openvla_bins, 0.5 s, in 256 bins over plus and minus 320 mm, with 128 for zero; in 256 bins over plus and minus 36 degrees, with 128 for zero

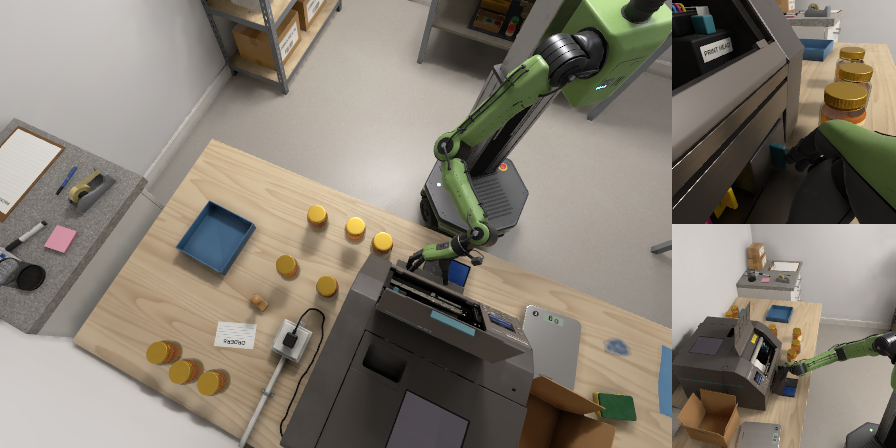R 291 167 1118, -11 81 58, -94 -28 20, 96, tips 15 -12 123, 20 106 124, 4 106 125, -13 107 122. Base. Camera 1172, -2 -35 -94

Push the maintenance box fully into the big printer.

123 137 124 126 129 125 255 128 128 128 128 128 128 128 128 128 128 128 128 128 128 128
